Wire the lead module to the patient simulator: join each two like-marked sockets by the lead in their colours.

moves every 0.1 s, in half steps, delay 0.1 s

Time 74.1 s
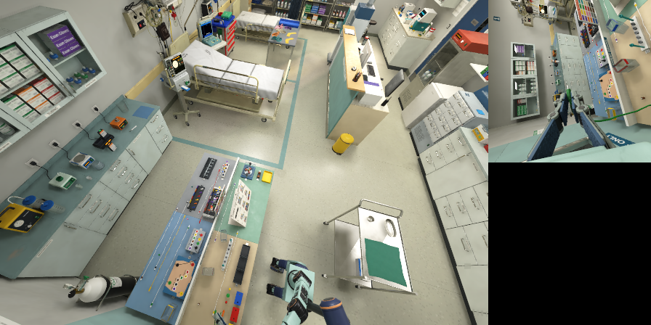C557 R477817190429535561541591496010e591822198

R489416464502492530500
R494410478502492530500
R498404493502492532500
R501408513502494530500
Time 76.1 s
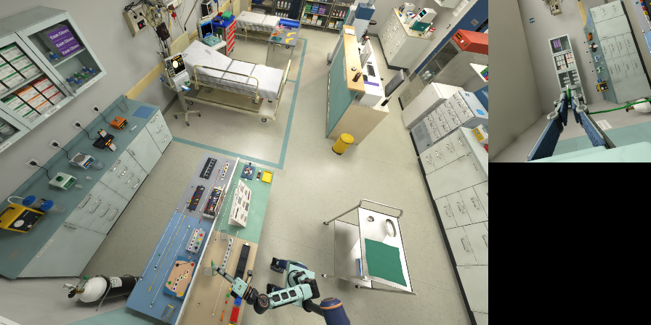C557 R474768256416500554500600500010e612807229

R499484593
R499488581
R500488566
R501492548
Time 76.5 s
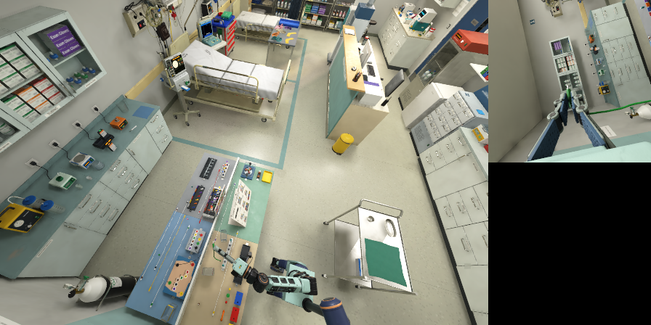C557 R474764278416500554500600500010e610807233

R500494531
R498498516
hold
hold
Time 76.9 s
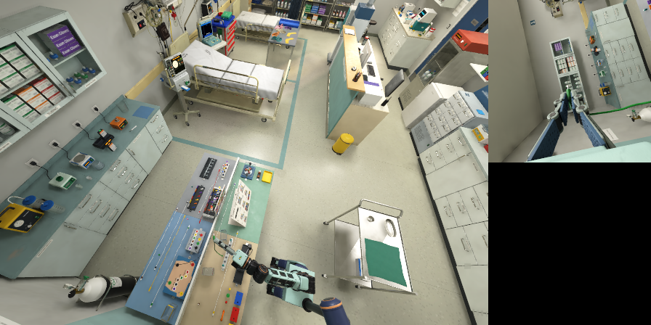C557 R474764284416500554500600500010e608808234

hold
hold
hold
B494498495
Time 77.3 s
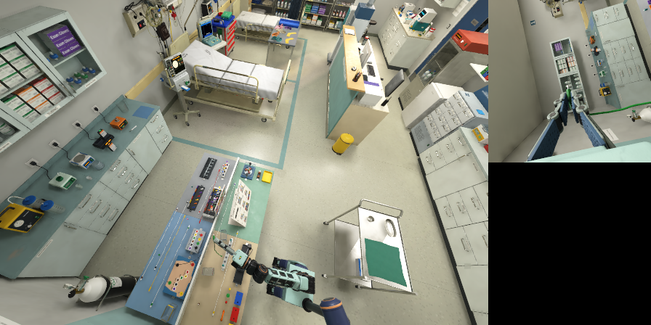C557 R474763284416500554500600500010e608808234

B483494485
R506496502 B469490472
B457487461
B449485454
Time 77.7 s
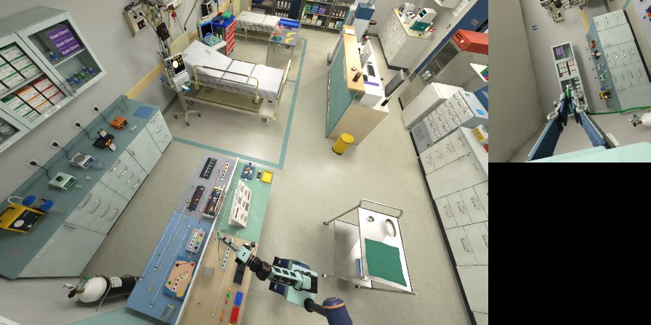C557 R487764294419500559500600500010e621808236

B444484449
B443484448
B446485452
B452486457
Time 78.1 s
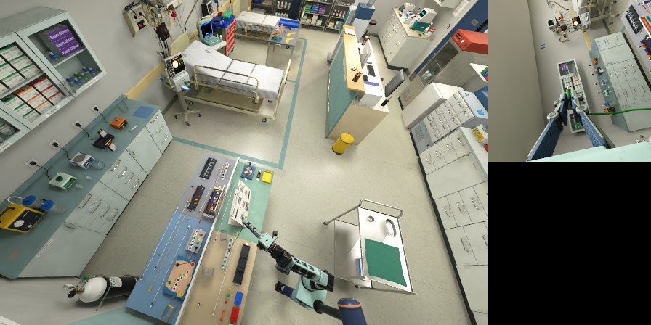C557 R524763315429500570500600500010e648808238

B463489466
B476493478
B489496489
hold
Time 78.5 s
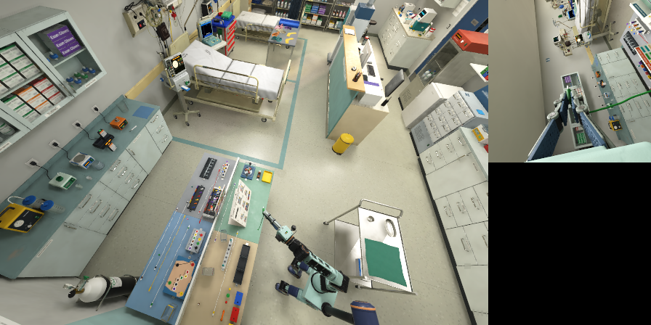C557 R547763324435500576500600500010e660808237

hold
hold
hold
hold
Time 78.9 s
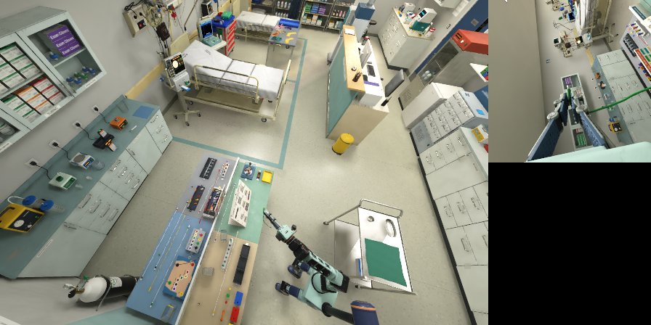C557 R547763325436500577500600500010e660808237

hold
hold
hold
hold
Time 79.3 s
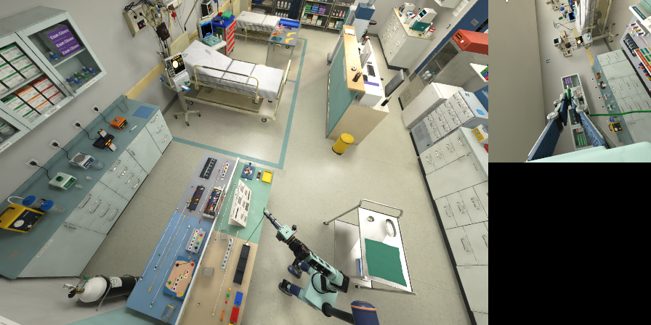C557 R547763325436500577500600500010e660808237

B502500498
B506498493
B510496486
B515495480
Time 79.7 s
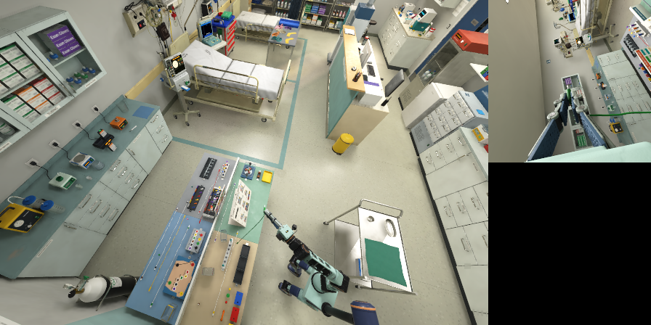C557 R547763328437500578500600500010e659808239

B520493474
B524491467
B529489461
B533488456
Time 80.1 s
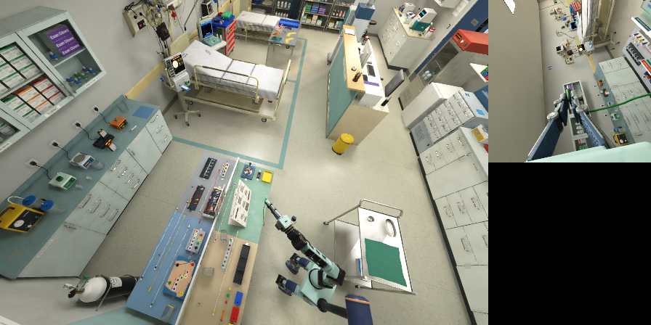C557 R551763344443500582500600500010e655808247

B537487450
B540485445
B544483440
B547481436
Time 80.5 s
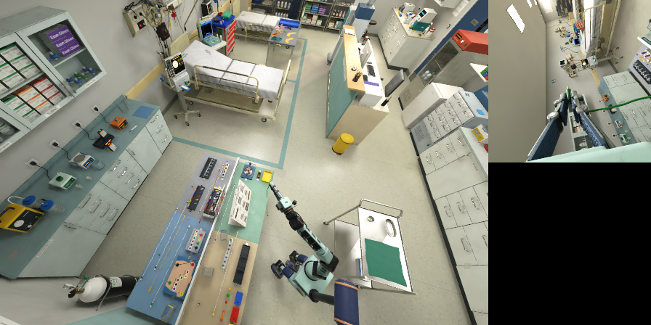C557 R562763383458500591500600500010e648808272

B550480432
B552479429
B555478424
B557477422
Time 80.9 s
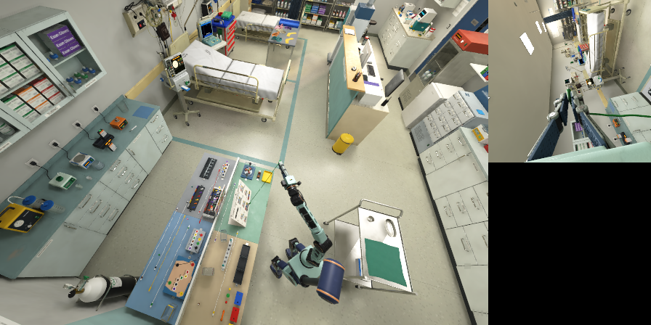C557 R586763426478500597500600500010e647808301

B558476421
B559475419
B560475418
B560475417
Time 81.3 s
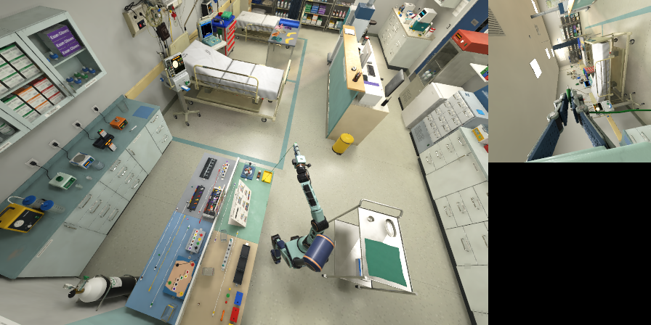C557 R625763470502500600500600500010e653808333

B561475416
B561475416
B560476418
B559476419
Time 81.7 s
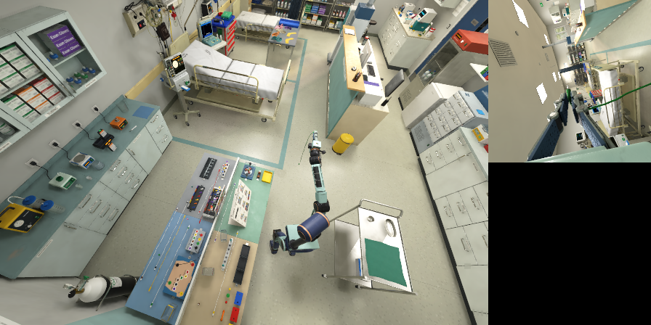C557 R675763503528500596500600500010e667808364

B557476421
B555477423
B555478425
B552479429
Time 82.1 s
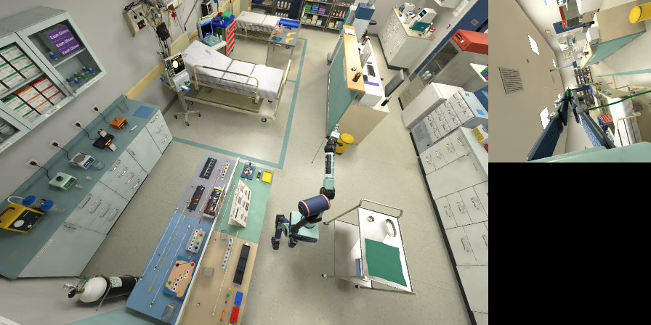C557 R722763520548500588500600500010e681808383

B550480432
B547482436
B544483440
B540485445
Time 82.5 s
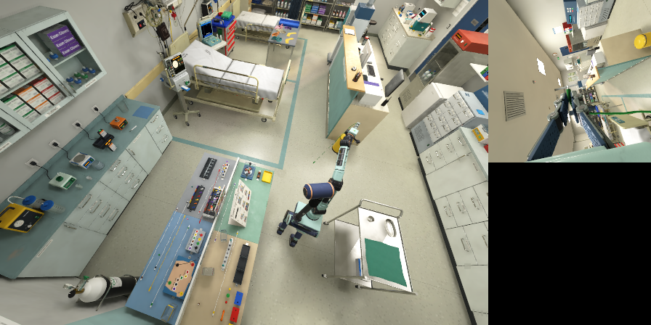C557 R776763527567500575500600500010e707808404

B536486450
B532488456
B529490462
B524492468
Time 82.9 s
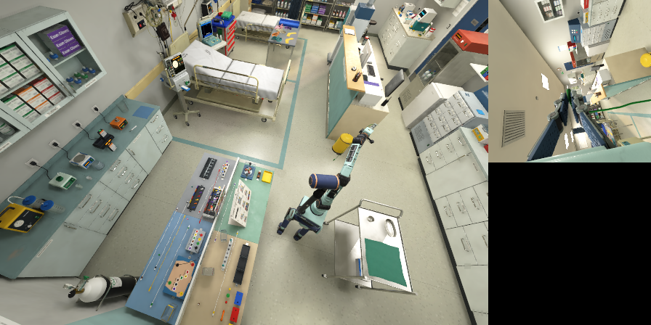C557 R810763524577500564500600500010e723808413

B519493474
B515495480
B510497486
B505498493
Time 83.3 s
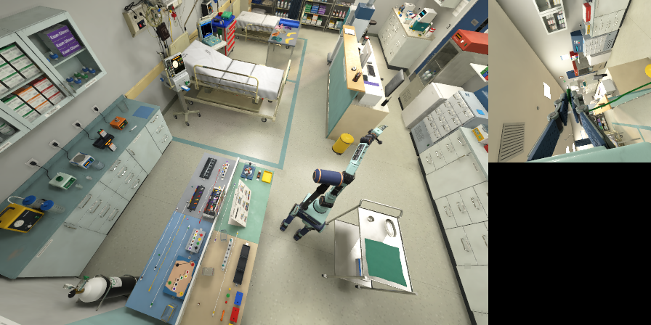C557 R827763521582500558500600500010e731808416

hold
hold
hold
hold
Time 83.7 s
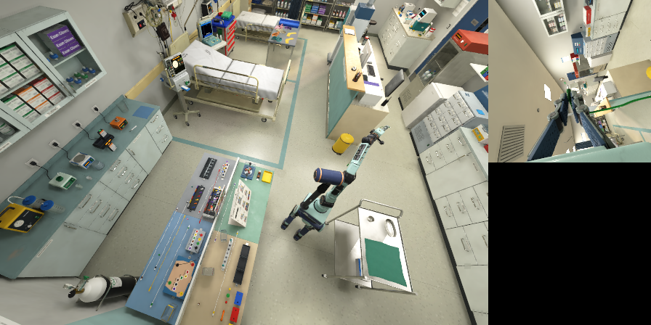C557 R829763521582500557500600500010e731808416

hold
hold
hold
hold
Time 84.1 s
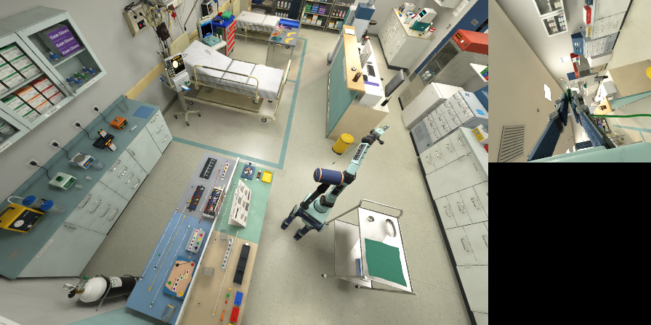C557 R829763521582500557500600500010e731808416

B502501502
B507502505
B512503509
B517505512
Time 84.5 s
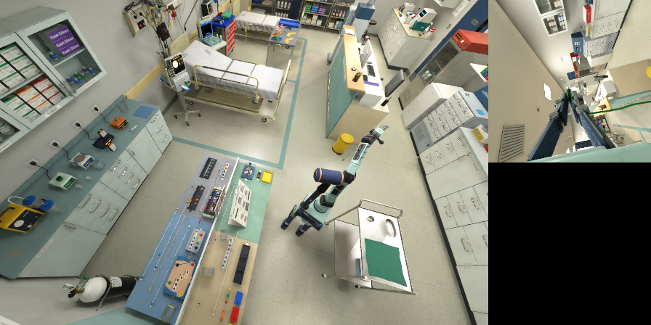C557 R828763522582500558500600500010e731808418

B522507516
B528508520
B532509524
B536511527
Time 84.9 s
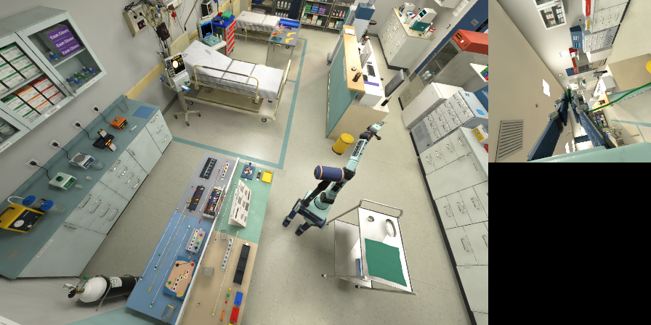C557 R825763537579500562500600500010e734808427

B540513530
B544514533
B548515536
B553517539
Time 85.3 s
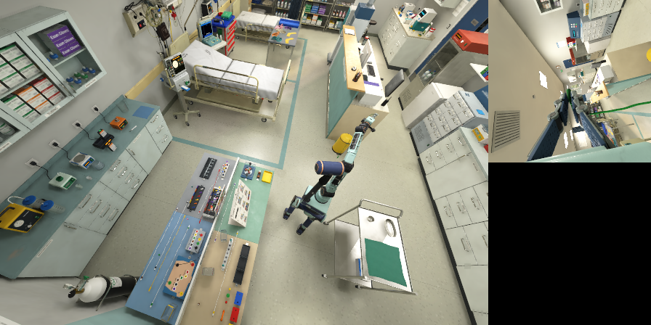C557 R818763563573500569500600500010e737808445

B556518541
B558519543
B560519545
B563520547
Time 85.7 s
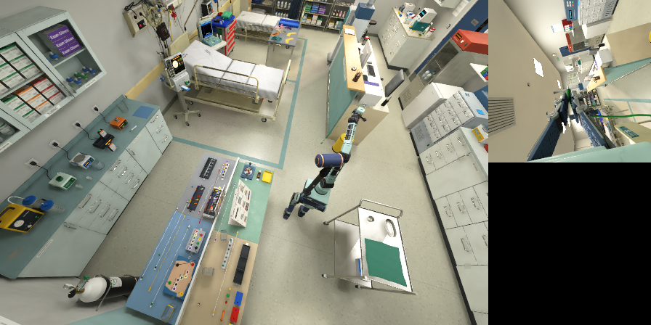C557 R803763603562500578500600500010e739808478

B566522549
B568523550
B569523552
B570523553
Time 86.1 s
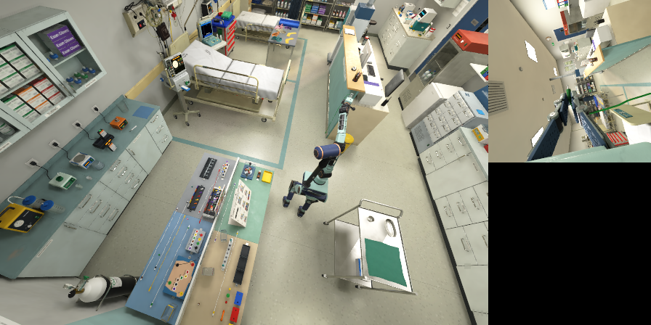C557 R784763637552500586500600500010e737808502

B570523552
B570523551
B570523552
B569523552
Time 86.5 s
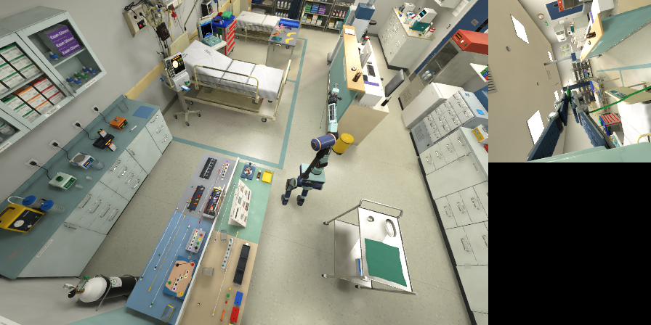C557 R755763675537500593500600500010e730808534

B568523551
B567522550
B564521548
B562520546
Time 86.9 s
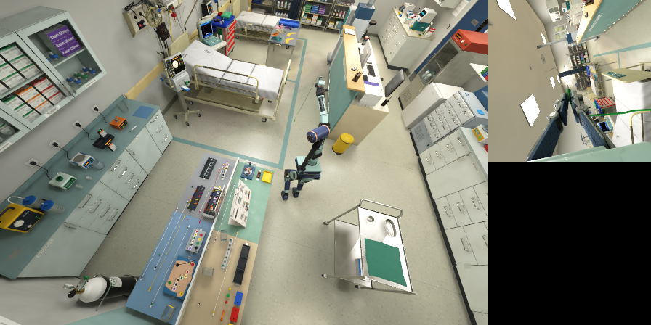C557 R720763707522500598500600500010e718808564

B561520545
B558519544
B554517540
B551516538
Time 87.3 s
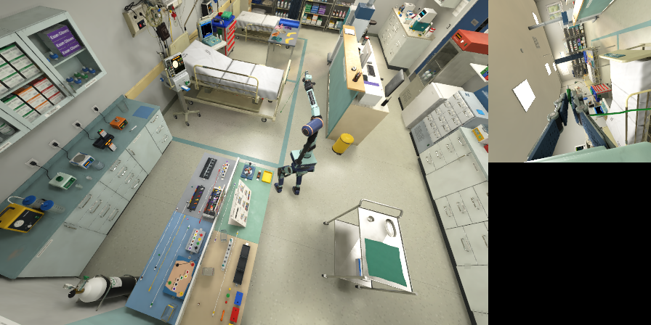C557 R685764731508500600500600500010e704808589

B547515535
B544514533
B539512529
B535510526
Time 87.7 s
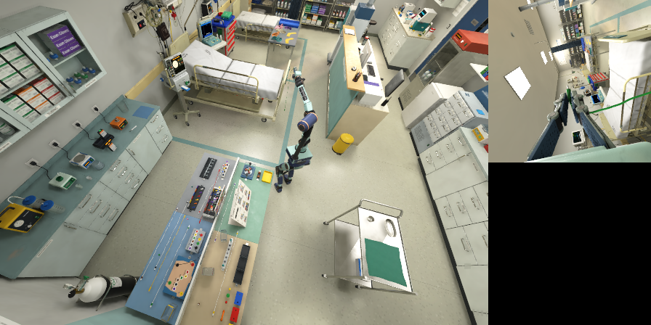C557 R653764748496500600500600500010e687808610

B531509523
B526508519
B521506515
B516505512
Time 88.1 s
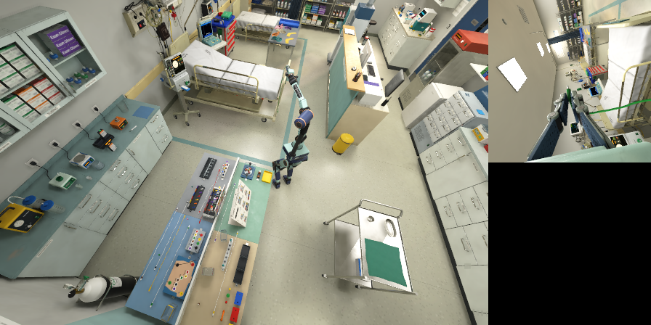C557 R637763754490500600500600500010e680808618

B511503508
B506502504
hold
hold
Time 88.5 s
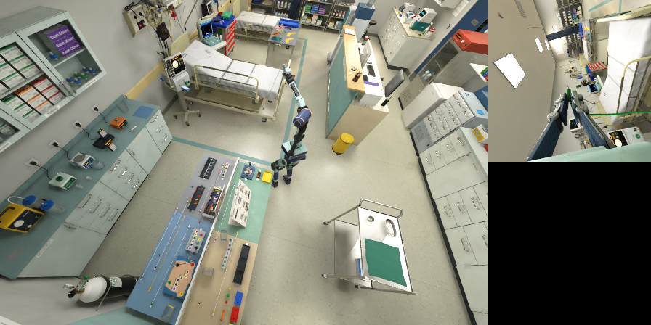C557 R629763757488500599500600500010e676808622

hold
hold
hold
hold
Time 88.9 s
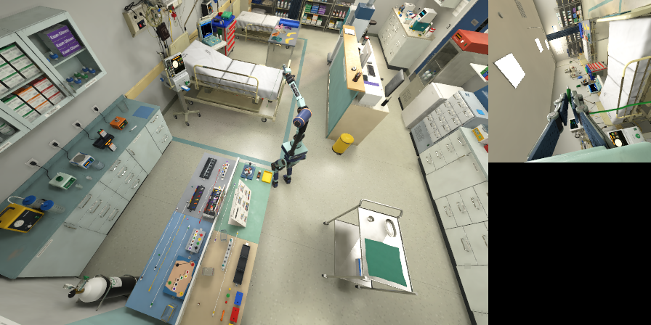C557 R629763757488500599500600500010e676808621

B502501501
B505502502
B509504504
B513506506
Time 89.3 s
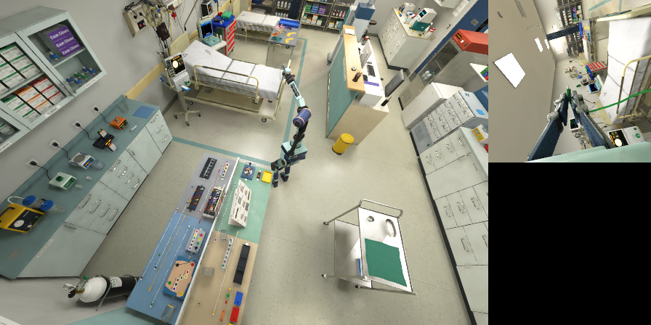C557 R628763757487500599500600500010e674808623

B517508508
B522509509
B526511511
B528513513
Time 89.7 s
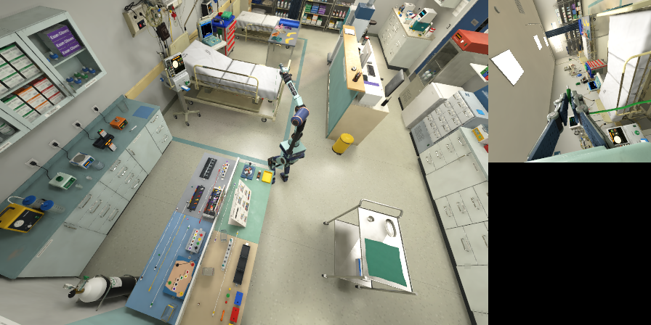C557 R619763761485500599500600500010e669808627

B531514514
B536516516
B539517517
B542519519
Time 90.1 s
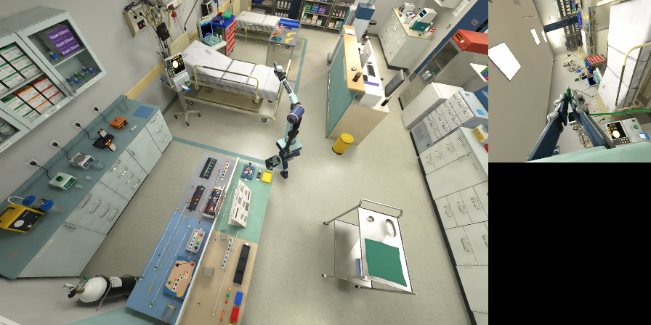C557 R598763769480500598500600500010e653808639

B545521520
B547522521
B550523522
B553524524
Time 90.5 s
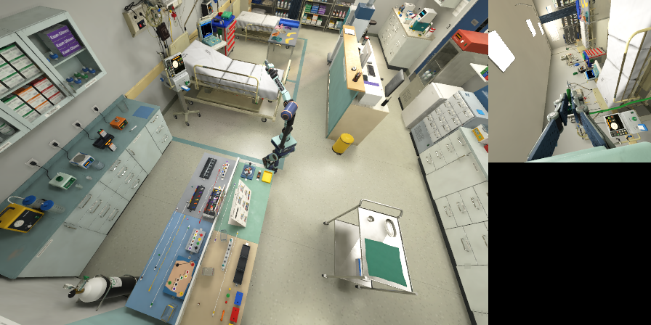C557 R571763778474500597500600500010e633808652

B556526525
B558527526
B560527527
B561528527
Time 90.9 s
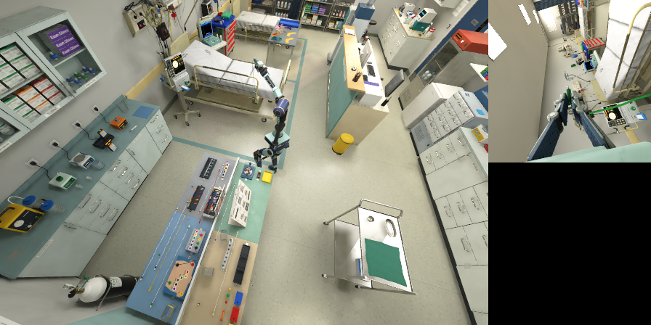C557 R541763785468500595500600500010e615808663

B563529528
B564530529
B565530530
B566531530
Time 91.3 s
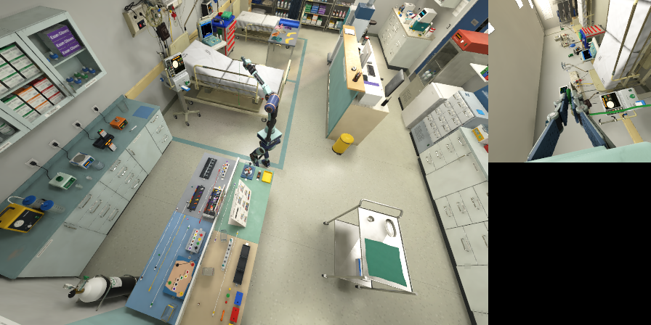C557 R498763792459500591500600500010e580808679

B567531530
B568532530
B568532531
B567531530
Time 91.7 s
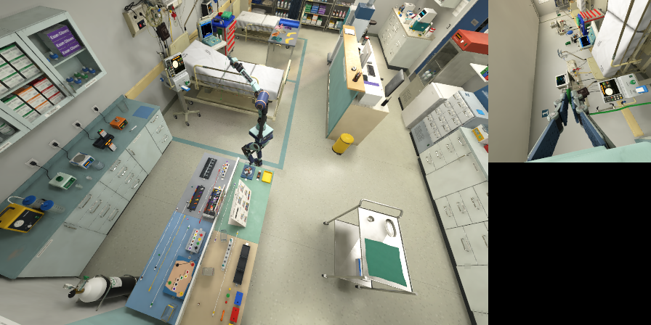C557 R456763795450500587500600500010e548808690

B568531530
B567531530
B565531530
B565531529
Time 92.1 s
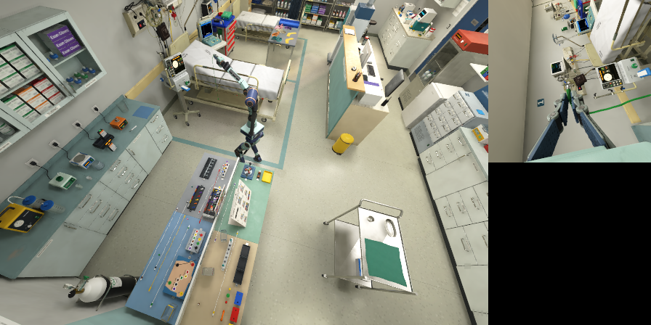C557 R414764795442500582500600500010e516808698

B564529528
B562528528
B562529528
B559528527
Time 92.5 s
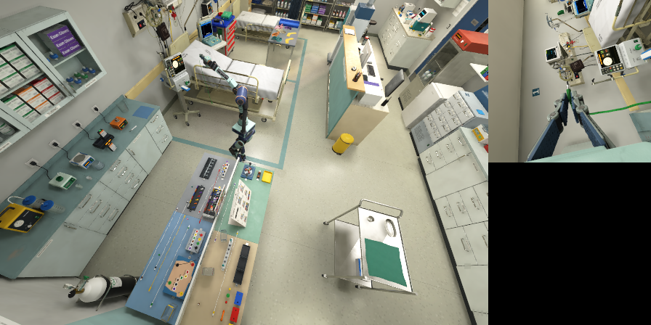C557 R380763791436500577500600500010e492808702

B558527526
B556525525
B553524524
B550523522
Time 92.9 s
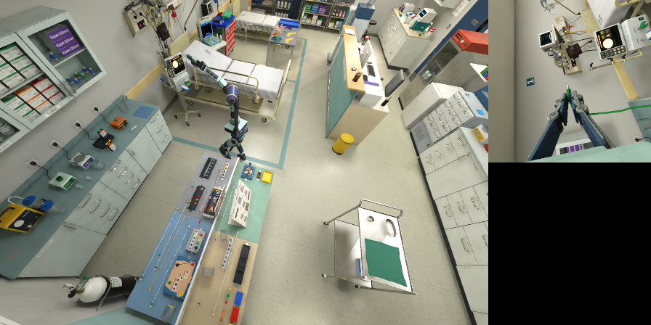C557 R340763783430500571500600500010e457808704

B547522521
B545520520
B541518519
B538517517
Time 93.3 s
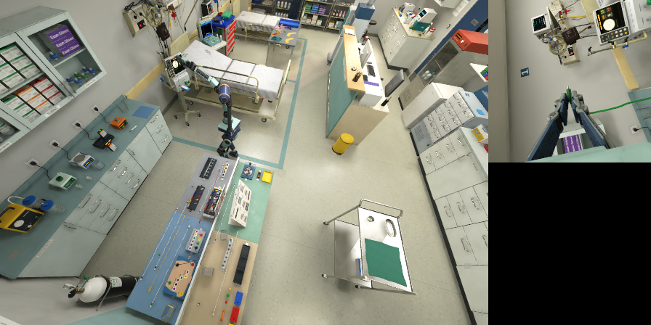C557 R312763775425500566500600500010e435808704

B535516516
B532514514
B529513512
B525511511
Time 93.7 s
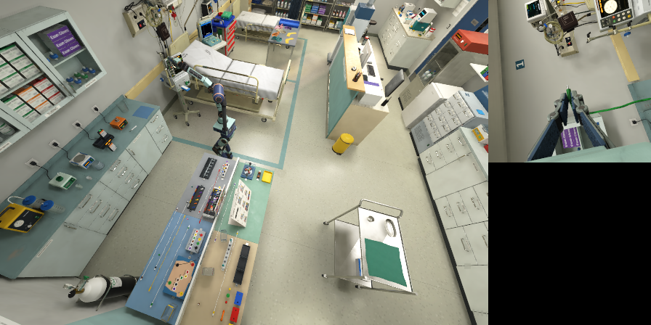C557 R295763769422500563500600500010e422808704

B520509509
B517508508
B513506506
B509504504
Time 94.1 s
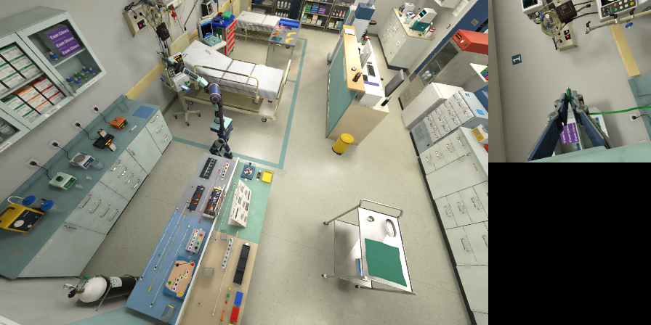C557 R281763764420500561500600500010e410808703

B505502502
hold
hold
hold
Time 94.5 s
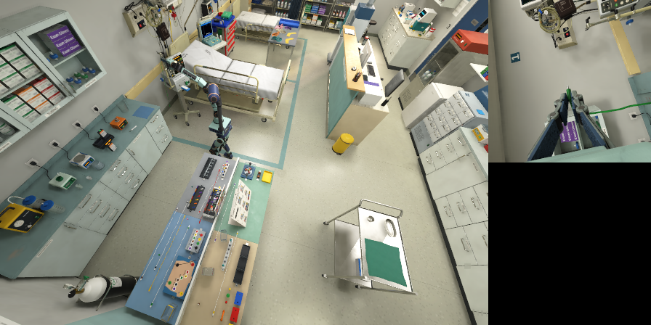C557 R279763763420500560500600500010e409808702

hold
B502501502
B506502504
B509502507
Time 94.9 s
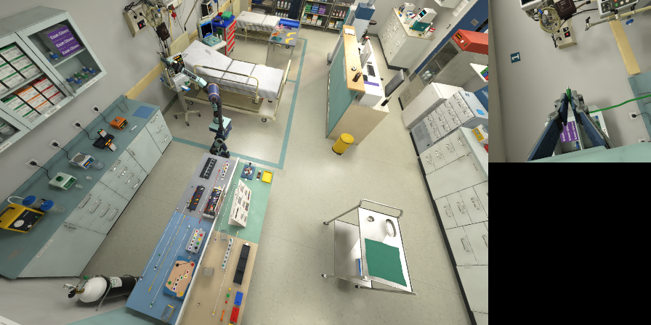C557 R279763763420500560500600500010e409808702

B512503509
B515504512
B518505515
B521506518
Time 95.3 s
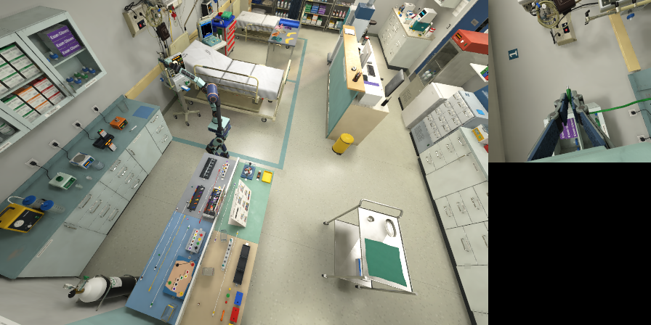C557 R271763758418500557500600500010e401808702

B525507520
B528508522
B531509525
B533510528
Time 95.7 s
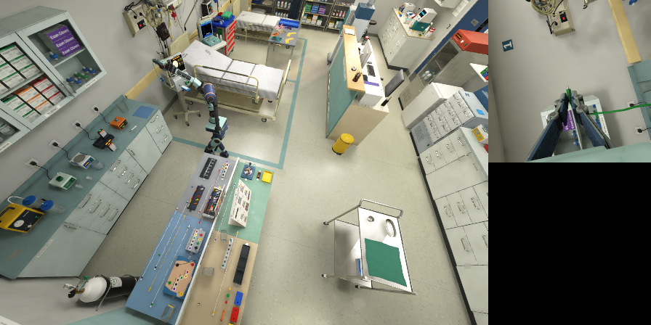C557 R256763748415500552500600500010e389808701

B536510530
B539511531
B542512534
B544513536
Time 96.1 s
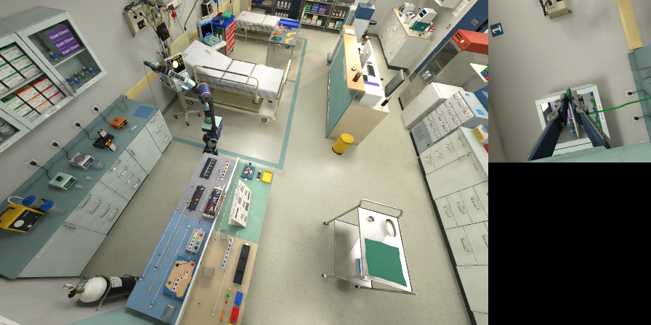C557 R238763735411500545500600500010e376808698

B547515539
B549515541
B551516542
B554517544
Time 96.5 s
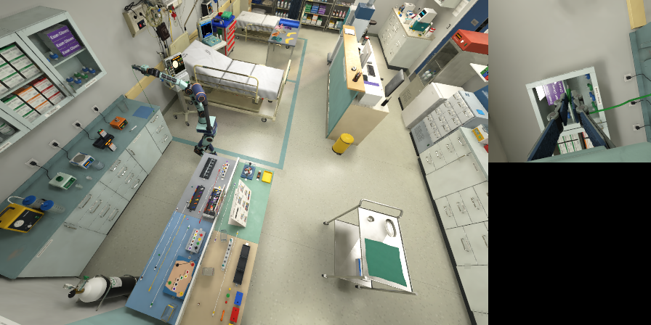C557 R210763709405500533500600500010e349808690

B556517546
B558517547
B560518549
B562520551
